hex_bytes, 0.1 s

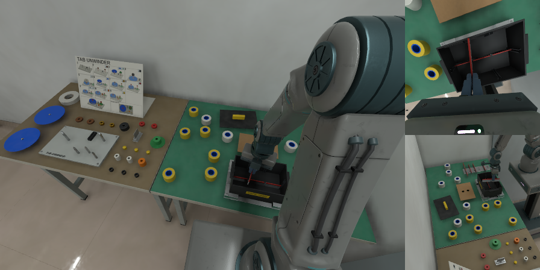R 195 630 358, 0 100 0, 91 0 -42, 2. Base. Camera 1571, 0 76 65, 100 0 0

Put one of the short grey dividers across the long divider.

7F97FE840800800800FFF800800800
